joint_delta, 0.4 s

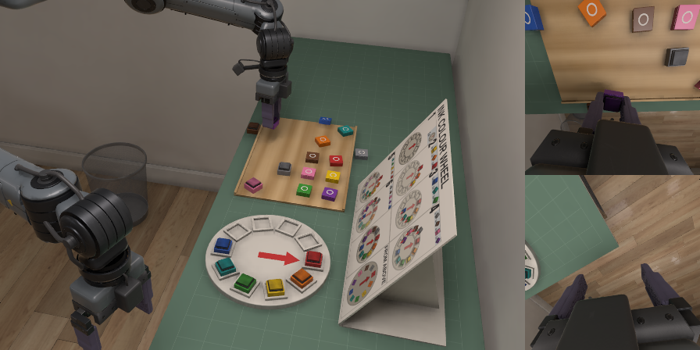R joints -14 -1 2 112 -1 -97 -2, 349 -259 957, 0 0 -100, 0 -100 0, 94. L joints -31 15 37 98 -72 -59 49, 167 472 877, 0 0 -100, 12 -99 0, 31. Torso joints 643. Base. Camera 790 -589 1641, -41 68 -61, 85 53 2

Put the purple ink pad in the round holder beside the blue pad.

L514453389570536421515489 B500500500
